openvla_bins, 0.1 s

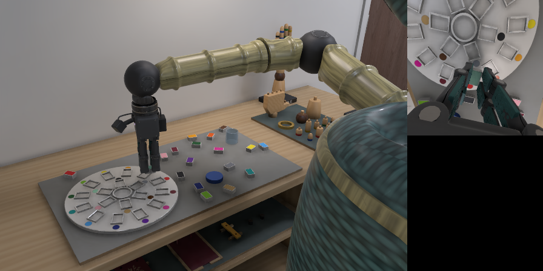R -144 73 990, 0 90 44, -25 -43 87, 20. Camera 578, 0 -90 -44

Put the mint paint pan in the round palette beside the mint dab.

112 131 121 127 140 134 37
